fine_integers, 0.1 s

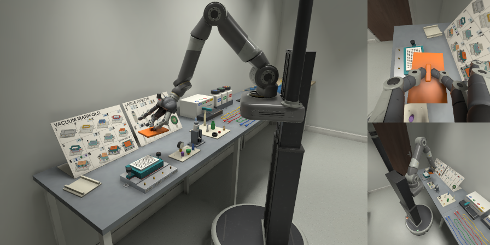R 603 167 1014, 43 56 -71, 80 -60 2, 8, tips 0 -18 175, 30 106 171, 0 14 178, -30 100 174. Base. Camera 171 1300 1467, 22 -91 -34, -97 -23 -1
60344,16675,101425,-23509,-11866,-9856,818,0,-1792,17491,3034,10628,17144,0,1356,17754,-3034,10019,17445,0,0,0

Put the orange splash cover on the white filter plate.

60809,22596,99135,-22825,-12725,-9560,0,0,-521,16974,3034,10814,17055,0,-622,16832,-3034,9985,17463,2,0,0
